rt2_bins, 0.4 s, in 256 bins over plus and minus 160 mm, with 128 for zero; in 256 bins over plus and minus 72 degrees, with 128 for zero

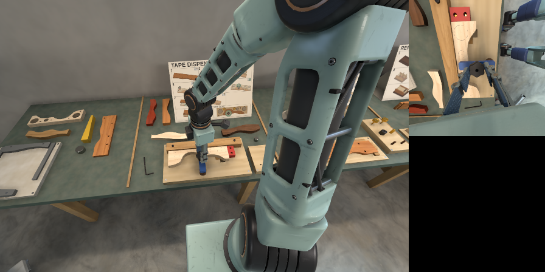R 366 96 103, 0 0 -100, -97 -23 0, 41. Base. Camera -5 126 680, 62 -7 -78, -11 -99 0

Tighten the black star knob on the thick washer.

0 128 128 128 128 128 39 205 128 128 128
